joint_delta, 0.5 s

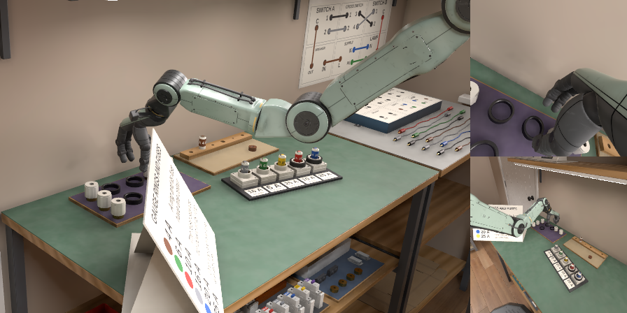R joints -13 39 60 -20 -67 34, 812 124 79, -1 0 -100, 95 -31 -1, 56, tips 20 19 149, 31 94 150, 8 93 149, -13 49 80. Torso joints 724. Base. Camera -130 1282 723, 45 -81 -38, -86 -51 8

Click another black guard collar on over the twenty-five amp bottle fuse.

R500499490499515507501t500500500i500500500r500500500 B500500500
